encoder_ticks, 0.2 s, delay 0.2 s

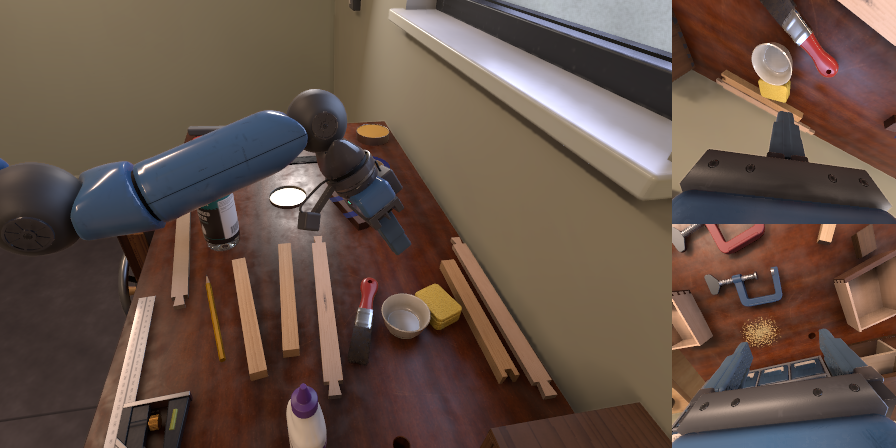R joints 14 52 58 0 -110 -14, 681 -369 1049, 0 0 -100, 0 100 0, 94. L joints 18 41 65 15 -76 2, 754 372 1003, 54 -9 -84, -26 93 -27, 0. Torso joints 726. Camera 619 -55 1380, 7 78 -62, 100 -8 1
2211,2644,2706,2048,794,1885,94,2249,2513,2786,2217,1182,2075,0,726

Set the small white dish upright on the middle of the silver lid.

2211,2644,2706,2048,794,1885,94,2252,2472,2792,2241,1217,2021,32,726
